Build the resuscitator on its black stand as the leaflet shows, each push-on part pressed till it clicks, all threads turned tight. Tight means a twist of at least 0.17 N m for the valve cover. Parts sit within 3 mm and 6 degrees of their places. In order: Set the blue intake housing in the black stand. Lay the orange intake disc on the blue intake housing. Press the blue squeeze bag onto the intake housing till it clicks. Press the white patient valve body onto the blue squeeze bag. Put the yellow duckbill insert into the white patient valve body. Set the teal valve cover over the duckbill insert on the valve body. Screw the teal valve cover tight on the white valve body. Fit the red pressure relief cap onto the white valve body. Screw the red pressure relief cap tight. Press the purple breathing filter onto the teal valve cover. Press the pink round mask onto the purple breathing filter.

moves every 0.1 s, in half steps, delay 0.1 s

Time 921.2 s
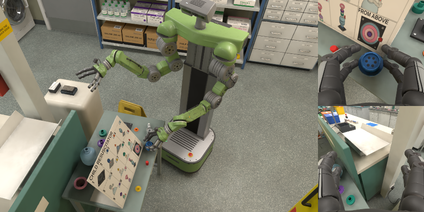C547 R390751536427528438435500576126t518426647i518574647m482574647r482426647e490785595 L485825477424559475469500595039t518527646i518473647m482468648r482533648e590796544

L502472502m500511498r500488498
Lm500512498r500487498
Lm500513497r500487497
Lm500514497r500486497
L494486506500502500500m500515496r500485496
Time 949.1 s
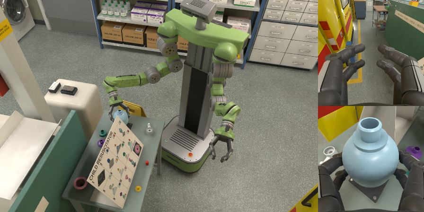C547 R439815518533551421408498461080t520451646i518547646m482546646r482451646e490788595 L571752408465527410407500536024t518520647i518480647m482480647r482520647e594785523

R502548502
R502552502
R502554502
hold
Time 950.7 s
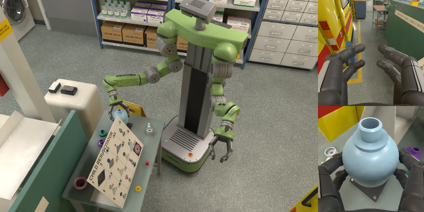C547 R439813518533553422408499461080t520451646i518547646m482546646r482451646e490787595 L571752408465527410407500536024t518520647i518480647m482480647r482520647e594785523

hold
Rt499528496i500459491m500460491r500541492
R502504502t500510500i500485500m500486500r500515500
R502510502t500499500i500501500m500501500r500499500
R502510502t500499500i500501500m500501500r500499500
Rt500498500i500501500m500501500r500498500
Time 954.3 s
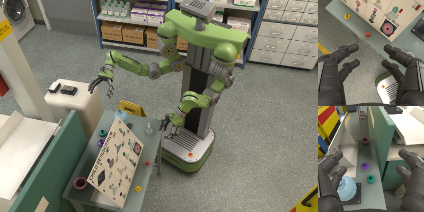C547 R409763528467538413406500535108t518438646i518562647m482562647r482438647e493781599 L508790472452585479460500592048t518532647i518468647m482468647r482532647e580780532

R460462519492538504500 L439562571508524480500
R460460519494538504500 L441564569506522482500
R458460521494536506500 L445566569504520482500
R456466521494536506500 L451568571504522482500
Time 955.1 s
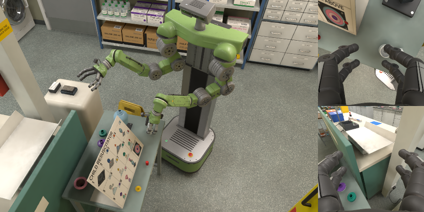C547 R390753536428528437434500575108t518438646i518562647m482562647r482438647e493782597 L486818501475597497489500599048t518532647i518468647m482468647r482532647e568782535

R504500502 L501528546502508494500
L508514536500504496500
L508506520
hold
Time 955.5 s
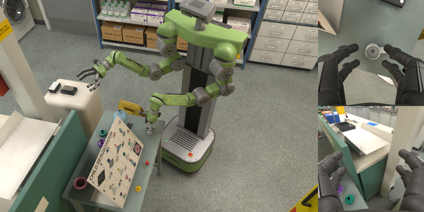C547 R390753536427528437435500576108t518438646i518562647m482562647r482438647e493782597 L486824510480598499494500600048t518532647i518468647m482468647r482532647e569783537

hold
hold
hold
hold
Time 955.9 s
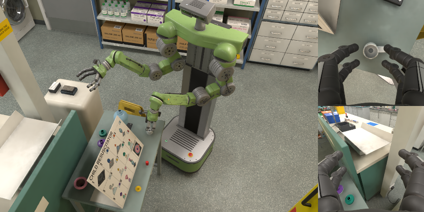C547 R390753536427528437435500576108t518438646i518562647m482562647r482438647e493782597 L486824510479598499494500600048t518532647i518468647m482468647r482532647e569783537

R504498500 L504498500
R504498500500502500500
hold
hold
hold
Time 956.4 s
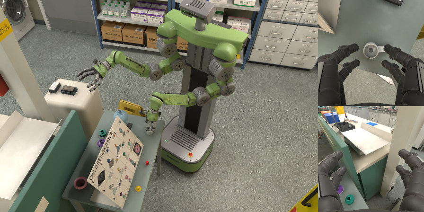C547 R390753536427528438435500576108t518438646i518562647m482562647r482438647e494782597 L486824510479598499494500600048t518532647i518468647m482468647r482532647e569783537

L504512500
L504526500
L504536500
L504538500500502502500
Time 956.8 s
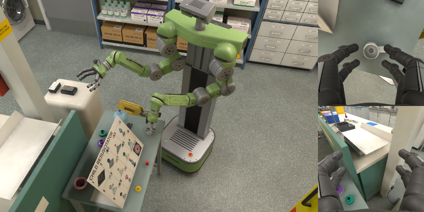C547 R390753536427528438435500576108t518438646i518562647m482562647r482438647e494782596 L486827510479598499494500600048t518532647i518468647m482468647r482532647e570785538

L504534500
L504530500t500497500i500503500m500503500r500497500
L502522500t500495500i500505500m500505500r500495500
L502516500t500495500m500505500r500495500
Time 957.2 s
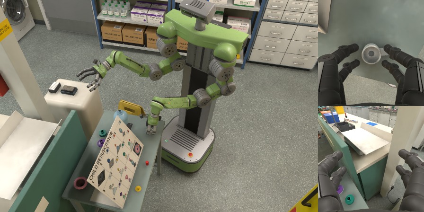C547 R390753536427528438435500576108t518438646i518562647m482562647r482438647e494782596 L487835510479598499495500600046t518531647i518469647m482469647r482531647e571788538

L502506500500500500500t500495500i500505500m500505500r500495500
L502502500t500495500i500505500m500505500r500495500
Lt500495500i500505500m500505500r500495500
Lt500495500i500505500m500505500r500495500
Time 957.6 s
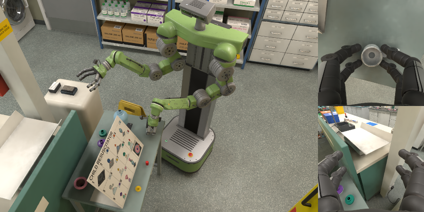C547 R390753536427528438435500576108t518438646i518562647m482562647r482438647e494782596 L487836510479598499495500600033t518524647i518475647m482475647r482525647e571788538

Lt500495500i500505500m500505500r500495500
Lt500495500i500505500m500505500r500495500
Lt500499500i500505500m500501500r500495500
Lt500484494i500522491m500523491r500478491
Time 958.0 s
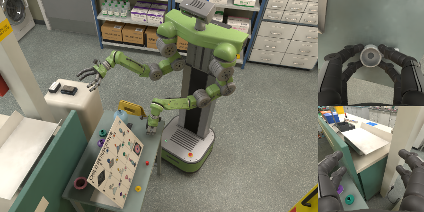C547 R390753536427528438435500576108t518438646i518562647m482562647r482438647e494782596 L486836510479598499495500600025t518520647i518479647m482479647r482521647e571788538

Lt500470483i500541475m500542474r500459475
Lt500460473i500552459m500553459r500448459
Lt499462475
L502496502t498465477i500549463
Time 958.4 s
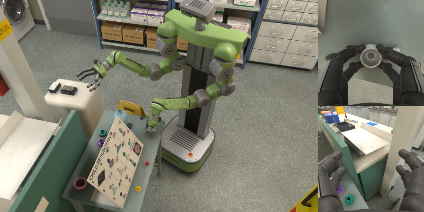C547 R390753536427528438435500576108t518438646i518562647m482562647r482438647e494782596 L487836510479598499495500600016t520515644i518483644m482483646r482517646e571788538

L502488502
L502474500t498466478
L502450500
L502436500
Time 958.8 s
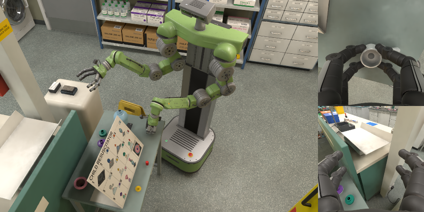C547 R390753536427528438435500576108t518438646i518562647m482562647r482438647e494782597 L487833510479598499495500600015t521515644i518483644m482483646r482517646e570786538

L504454500
hold
hold
hold
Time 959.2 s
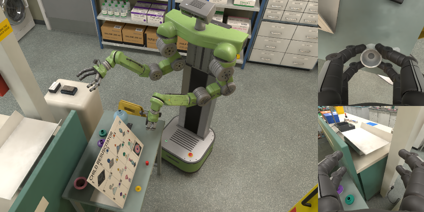C547 R390753536427528438435500576108t518438646i518562647m482562647r482438647e494782597 L487825510479598499495500600015t521514644i518483644m482483646r482517646e570783537

hold
L494474502500500508500t497466479i501548465m501550460r501449459e500502498
L486448502500502516500
L474430504500504524500
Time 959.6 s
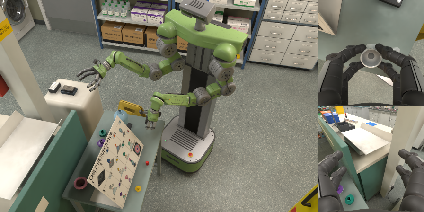C547 R390753536427528438435500576108t518438646i518562647m482562647r482438647e493782596 L485820510474596499496500600015t520514644i518483644m482483646r482517646e570783537

L460420507500506528500i501548465m501550460r501450460
L448418511500506528500
L440416513500506524500
L434420515498508516500t497467479i501548464m501550460r501450459
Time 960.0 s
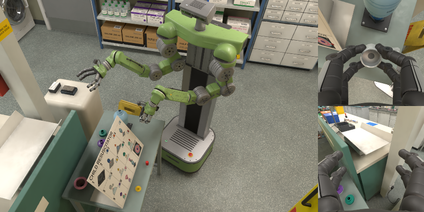C547 R390753536427528438435500576108t518438646i518562647m482562647r482438647e493782596 L473803512456590500500500600015t520515644i518483644m482483646r482517646e566779536

R502498500 L428424515498508506500i501548465m501550460r501450459
L422428513500508494500i501548465m501550460r501450460
Re500498500 L422434513498508484500i501548465m501550460r501450460e390428483
L426444511498508478500i501548464m501550459r501450459
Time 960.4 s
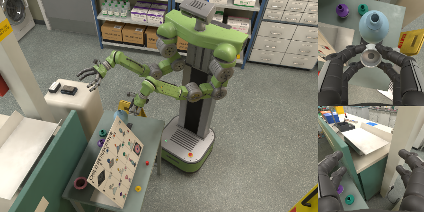C547 R390753536427528438435500576108t518438646i518562647m482562647r482438647e493782596 L457788515459591502506501600015t520515644i518483644m482483646r482517646e548766533

L432456509496506474500i502548464m501550459r501450459
L438472509496506470500i502548465m501550459r501450459
L444488507496504468500i502548465m502550459r502450459
Re498498500 L458504503494504472500i502548465m502550459r502450459e418434499
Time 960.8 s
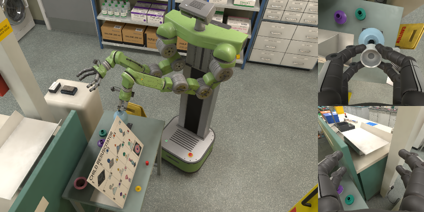C547 R390753536427528438436500576108t518438646i518562647m482562647r482438647e494782596 L443782517481598502511500599015t520515644i518483644m482483646r482517646e527745532

L476518502496502478500i502548465m502550459r502450459e442470499
L490522502498502488500i502548465m502550459r502450459e468492500
L500510500498500496500i502548465m502550459r502450459e488500500
Li502548465m502550459r502450459
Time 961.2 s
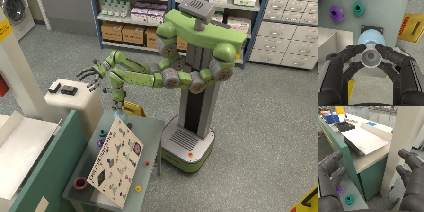C547 R390753536427528438435500576108t518438646i518562647m482562647r482438647e494782597 L439785517492600500512501599015t520515644i518483644m482483646r482517646e518740532

Li502548465m502550459r502450459
L504500500i502548465m502550459r502450459
Lt497467480i502548465m502550459r502450459
Li502548465m502550459r502450459
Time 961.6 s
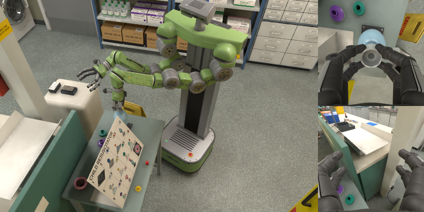C547 R390753536427528438435500576108t518438646i518562647m482562647r482438647e494782597 L439786517492600500512501599015t520515644i518483644m482483646r482517646e518741532

L504500500i502548466m502550459r502450459
Li502548466m502550459r502450459
Li502548466m502550459r502450459
Li502548466m502550459r502450459
Li503548466m502550459r502450459
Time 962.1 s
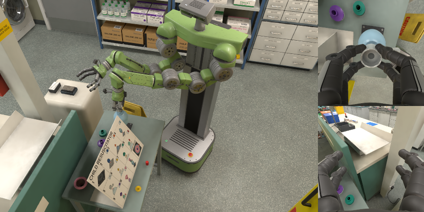C547 R390753536427528438435500576108t518438646i518562647m482562647r482438647e494782597 L439786517492600500512501599015t520515644i518483644m482483646r482517646e518741532

L504500502i503548466m502550459r502450458
L506506502i503548466m502550459r502450458
L506512502i503548466m502550459r502450458
L504516502t496467480i503548466m503550459r502450458
L504516502i503548466m503550459r503450458
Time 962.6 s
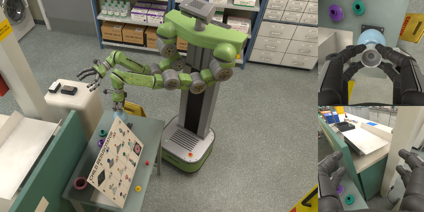C547 R390753536427528438435500576108t518438646i518562647m482562647r482438647e494782597 L440788517492600500512501599016t520515644i518483644m482483646r482517646e519743532

L504514500i503548466m503550459r503450458
L504512500t497467480i503548466m503550459r503450458
L504512500i503548466m503550459r503450458
L504510500i503548466m503550459r503450458
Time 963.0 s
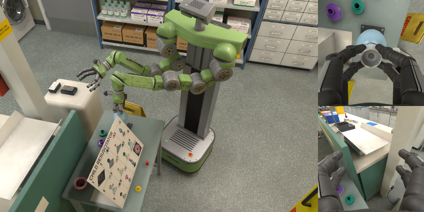C547 R390753536427528438435500576108t518438646i518562647m482562647r482438647e494782597 L440792517492600500512501599016t520515644i518483644m482483646r482517646e519745532

L504510500i503548466m503550459r503450458
L504510500i503548466m503550458r503450457
Li503548466m503550458r503450458
Li503548466m503550458r503450457
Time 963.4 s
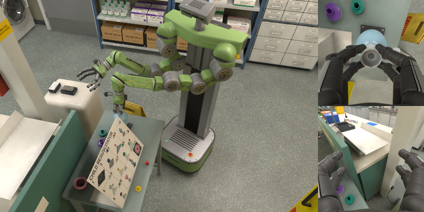C547 R390753536427528438435500576108t518438646i518562647m482562647r482438647e494782597 L440793517492600500512501599016t520515644i518483644m482483646r482517646e519746532

Li503548466m503550458r503450457
Li503548466m503550458r503450457
L504510500i503548466m503550458r503450457
L504516502i503548466m503550458r503450457
L504522502i503548466m503550458r503450457
L504528500i504548466m503550458r503450457
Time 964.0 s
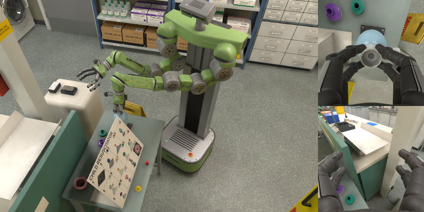C547 R390753536427528438435500576108t518438646i518562647m482562647r482438647e494782597 L440793517491600500512501599016t520515644i518483644m482483646r482517645e519746532

L504536500t498465477i500549463m500550461r500450461
L504542500502500498500
L504546500
hold
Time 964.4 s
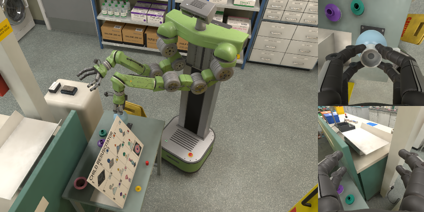C547 R390753537427527438435500576108t518438646i518562647m482562647r482438647e494782596 L440793517491600500512501599015t520514644i518483644m482483645r482517645e519746532

hold
hold
L504534500
L504522500
L502512500
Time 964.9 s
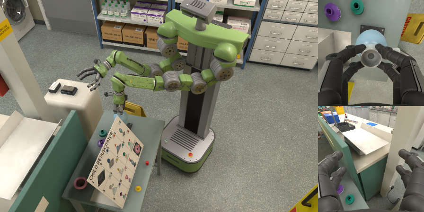C547 R390753536427528438435500576108t518438646i518562647m482562647r482438647e494782596 L440793517492600500512501599015t520514644i518483644m482483646r482517645e519746532

L502500500
L504492500
L506486500
Re500498500 L506484502e500502500
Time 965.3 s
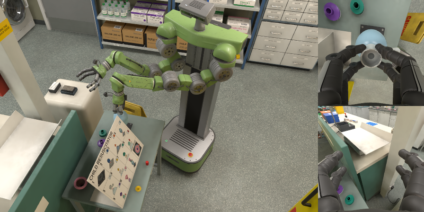C547 R389753536427528438435500576108t518438646i518562647m482562647r482438647e494782596 L440792517492600501512500599015t520514644i518483644m482483646r482517646e519745532

hold
hold
hold
hold
hold
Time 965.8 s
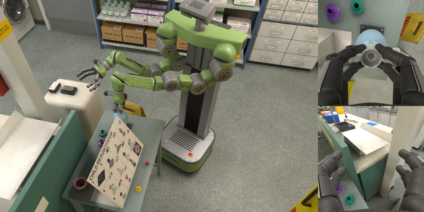C547 R390753536427528438435500576108t518438646i518562647m482562647r482438647e494782597 L440791517492600500512500599015t520514644i518483644m482483646r482517646e519745532

L504502500t499481491i500529486m500530485r500470485
L504508500t500499500i500501500m500501500r500499500
L504508500t500501500i500499500m500499500r500501500
L504504500t499501500i500499500m500498500r500501500
Lt499501499i500500499m500499499r500501499
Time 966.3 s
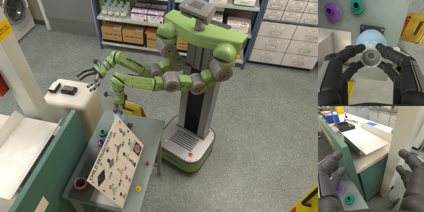C547 R390753536427528438435500576108t518438646i518562647m482562647r482438647e494782597 L440793517492600500512500599021t521517645i518481645m482481646r482520646e519746532

Lt499502500i500499500m500498500r500502500
Lt499508501i500494501m500493500r500507500
Lt498510501i500491501m500491500r500508500
Lt498511502i500491502r500508501
Lt499504501i500497501m500497500r500503500
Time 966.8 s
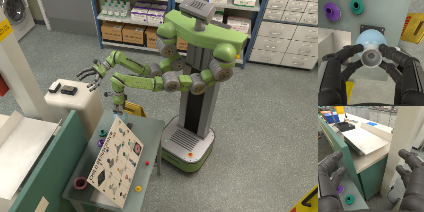C547 R390753536427528438435500576108t518438646i518562647m482562647r482438647e494782597 L440793517492600500512500599035t519525646i518475646m482474646r482526646e519747532

Lr500500501
Lt500498500m500501500
Lr500499500
hold
L502488500
L504470500
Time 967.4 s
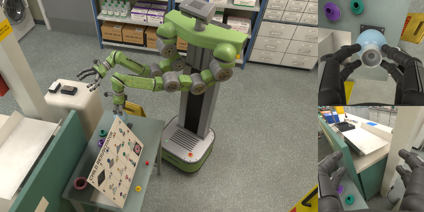C547 R390753536427528438435500576108t518438646i518562647m482562647r482438647e494782597 L440793517492600500512500599038t518527646i518473646m482472646r482527647e519746532

L504454502
L504446502
Re498498500 L506436492500498504500t500496500i500504500m500504500r500496500e500470494
L512428474500492510500e512478486
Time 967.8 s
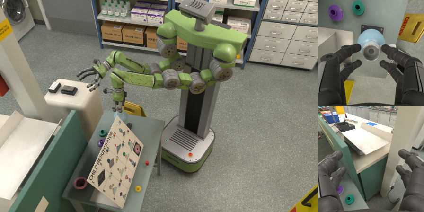C547 R390753536427528438435500576108t518438646i518562647m482562647r482438647e494782597 L440783517492600500512501599038t518527646i518473646m482473646r482527646e519739531

Re500496500 L521430448502486516500t500499500i500501500m500501500r500499500e524492474
L527444424502482520500t500491497i500514496m500514496r500486496
L533464406502480522500t500499500i500501500m500501500r500499500
L533482398500478524500t500493498i500510497m500510498r500490497
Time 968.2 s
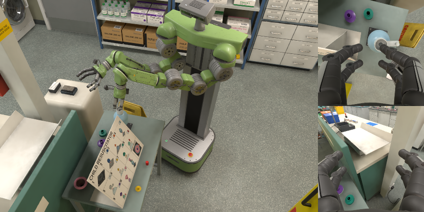C547 R390753536427528438435500576108t518438646i518562647m482562647r482438647e494781597 L443770504479598499501501600024t518520645i518481645m482480645r482519645e526740524

L531500396500478524500t500504502i500495502m500495502r500505502
L531512396498480524500t500503501
L531522398496478526500i500494502
L531530400496478526500
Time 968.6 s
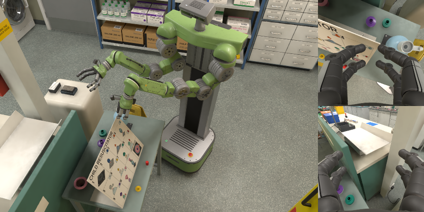C547 R390753536427528438435500576108t518438646i518562647m482562647r482438647e494781597 L449770482462592494485500599027t518522646i518479646m482479646r482521646e535752515

L529538404494478524500
L527546406494478524500
L527552408492478524500
L527554410492478524500
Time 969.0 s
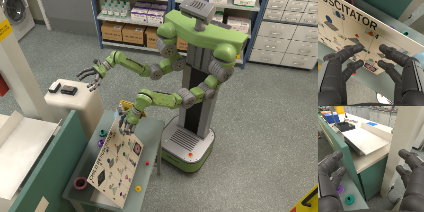C547 R390753536427528438435500576108t518438646i518562647m482562647r482438647e494781597 L455779461448584483469500595030t519523646i518477647m482477646r482522647e543766510

L527560414490478524500
L527564418490480522500
L527566420490480522500
L527568422488480522500
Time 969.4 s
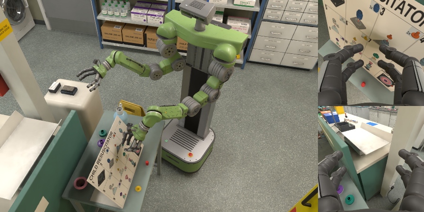C547 R390753536427528438435500576108t518438646i518562647m482562647r482438647e494781597 L460792442439573469455500589030t519523646i518477647m482477646r482522647e552779508

L529572424488480520500
L529574428488482518500
L529572432490484516500
L531568440490486514500
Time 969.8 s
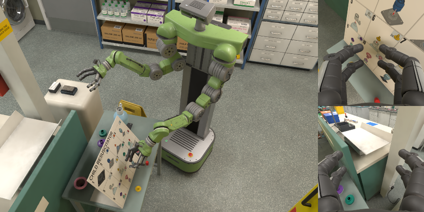C547 R390753536427528438435500576108t518438646i518562647m482562647r482438647e494781597 L466807425435561455443500582030t519523646i518477647m482477646r482522647e558789508

L531558446490488512500
L529548456492490508500
L524536466494492506500
L522528474496494506500
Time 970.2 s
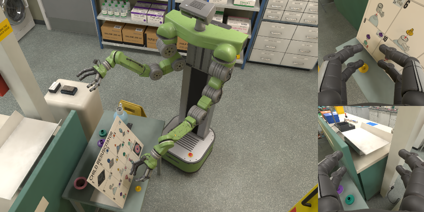C547 R390753536427528438435500576108t518438646i518562647m482562647r482438647e494781597 L472818414435554447437500577030t518523646i518477647m482477646r482522647e562793507

L516516482
L508506494
hold
L502500502
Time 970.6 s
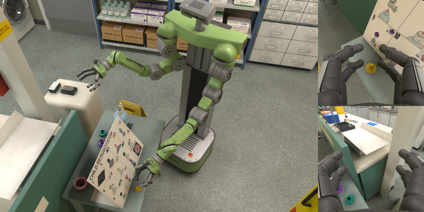C547 R390753536427528438435500576108t518438646i518562647m482562647r482438647e494781597 L474822411435552445435500576030t518523646i518477647m482477646r482522647e563794506

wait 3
L500498502
hold
hold
L502498502
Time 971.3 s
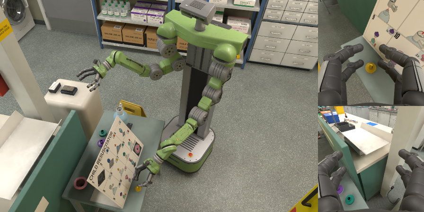C547 R390753536427528438435500576108t518438646i518562647m482562647r482438647e494781597 L474822411435552445435500576030t518523646i518477647m482477646r482522647e563794506

hold
L502500502
L500512500
L496528498
L494538496
L494540494t500498500i500503500m500502500r500497500
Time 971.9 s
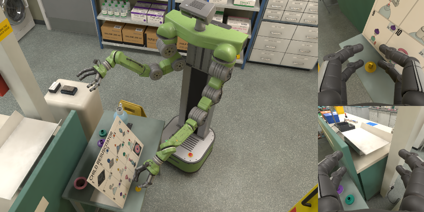C547 R390753536427528438435500576108t518438646i518562647m482562647r482438647e494781597 L473827410435552445435500576030t518523646i518477647m482477646r482522647e562795506

L494538496500498500500t500495500i500505500m500504500r500495500
L496532498r500495500
L498524498t500495500i500505500m500504500r500495500
L498514498t500495500i500505500m500504500r500495500
